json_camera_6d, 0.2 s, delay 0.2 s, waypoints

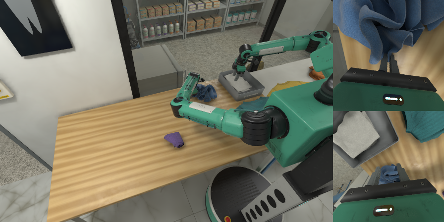R 497 -247 1257, 0 60 80, -4 80 -60, 48. L 194 -118 1413, -1 58 81, 30 78 -55, 7. Base. Camera 990, -2 -67 -74
{"right": {"position": [0.497, -0.247, 1.257], "rotation": [0.999, 0.030, -0.026, -0.040, 0.797, -0.603], "gripper": 0.048}, "left": {"position": [0.194, -0.118, 1.413], "rotation": [0.953, -0.243, 0.181, 0.303, 0.776, -0.553], "gripper": 0.007}, "base": [0.000, 0.000, 0.000]}

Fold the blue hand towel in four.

{"right": {"position": [0.497, -0.247, 1.258], "rotation": [0.999, 0.025, -0.023, -0.033, 0.797, -0.603], "gripper": 0.048}, "left": {"position": [0.186, -0.135, 1.387], "rotation": [0.953, -0.245, 0.179, 0.303, 0.778, -0.551], "gripper": 0.007}, "base": [0.000, 0.000, 0.000]}
